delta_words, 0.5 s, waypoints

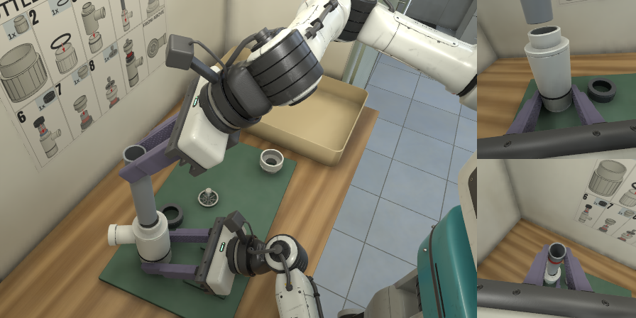R -114 415 346, -68 72 9, 14 0 99, 30. L -110 681 347, -88 42 22, 24 0 97, 58. Base. Camera 711, 5 75 66, 100 -7 0

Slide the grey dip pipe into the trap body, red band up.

R down 75 away 3 tipaway 0 close 30 L right 0 tipaway 0 close 10 B500500500
